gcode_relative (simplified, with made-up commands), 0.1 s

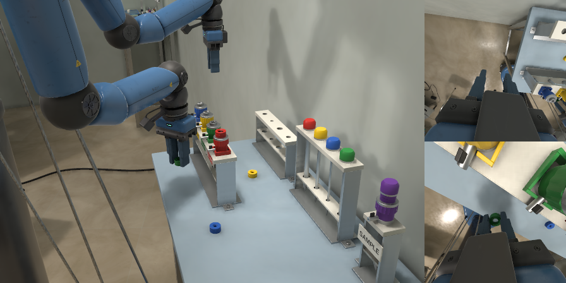R 318 58 88, 1 1 -100, 68 -74 0, 25. L 506 411 226, -1 0 -100, -7 -100 0, 40. Base. Camera 191 -887 584, 20 88 -43, 97 -24 -4

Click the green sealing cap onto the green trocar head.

T1 G91 G1 X4.5 Y0.4 Z22.4 A0.1 B0.0 C-0.3 S0.0
